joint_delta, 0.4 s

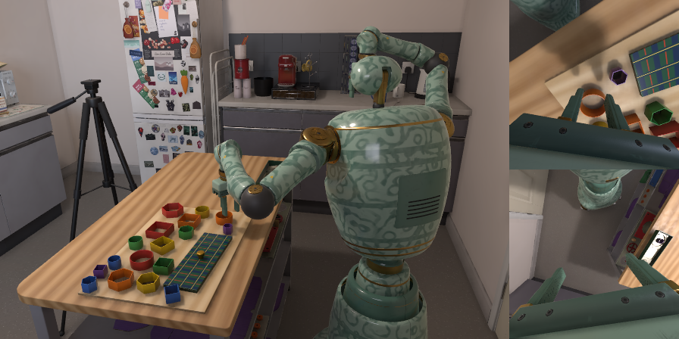R joints 150 34 -91 101 -95 135 -157, 387 -140 394, 0 0 -100, 0 100 0, 110. L joints 125 129 -107 136 124 -123 66, 232 488 67, 2 -1 -100, -26 96 -1, 39. Torso joints 225. Base. Camera -955 852 695, 87 -33 -36, -36 -93 -2

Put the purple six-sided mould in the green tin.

R502499500499499501498500 L493601532488502464417501 T499 B500500500
